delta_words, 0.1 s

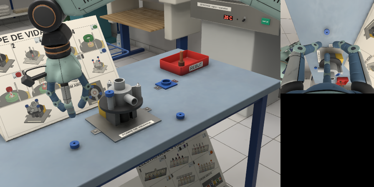R -198 392 735, 4 100 7, -18 -6 98, 35, tips 0 -25 146, 22 12 147, -22 12 147. Base. Camera 514, -2 44 90, 100 5 0

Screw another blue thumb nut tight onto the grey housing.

R left 6 down 38 near 4 tipnear 2 ccw 24 open 1t500501500i500500500m500500500
